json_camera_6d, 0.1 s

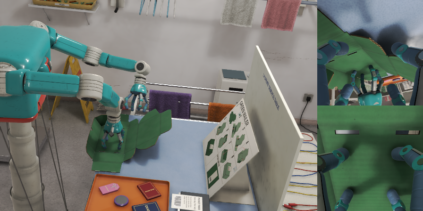R -215 176 1838, -9 87 49, -70 -40 59, 77, tips 0 -45 123, 46 0 123, 0 46 123, -46 0 123. L -117 16 1994, -16 98 -12, 90 19 38, 78, tips 0 45 123, 45 0 123, 0 -46 123, -46 0 123. Base. Camera 1087, 9 -87 -49
{"right": {"position": [-0.215, 0.176, 1.838], "rotation": [-0.712, 0.290, -0.640, -0.697, -0.403, 0.593], "gripper": 0.077, "thumb": [0.000, -0.045, 0.123], "index": [0.046, 0.000, 0.123], "middle": [0.000, 0.046, 0.123], "ring": [-0.046, 0.000, 0.123]}, "left": {"position": [-0.117, 0.016, 1.994], "rotation": [-0.400, 0.049, 0.915, 0.903, 0.194, 0.384], "gripper": 0.078, "thumb": [0.000, 0.045, 0.123], "index": [0.045, 0.000, 0.123], "middle": [0.000, -0.046, 0.123], "ring": [-0.046, 0.000, 0.123]}, "base": [0.000, 0.000, 0.000]}

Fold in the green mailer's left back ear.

{"right": {"position": [-0.218, 0.191, 1.845], "rotation": [-0.714, 0.293, -0.636, -0.696, -0.399, 0.597], "gripper": 0.076, "thumb": [0.000, -0.045, 0.123], "index": [0.028, 0.000, 0.123], "middle": [0.000, 0.045, 0.124], "ring": [-0.037, 0.000, 0.123]}, "left": {"position": [-0.127, 0.018, 1.993], "rotation": [-0.421, -0.183, 0.888, 0.861, 0.227, 0.455], "gripper": 0.077, "thumb": [0.000, 0.046, 0.123], "index": [0.046, 0.000, 0.123], "middle": [0.000, -0.046, 0.123], "ring": [-0.045, 0.000, 0.123]}, "base": [0.000, 0.000, 0.000]}
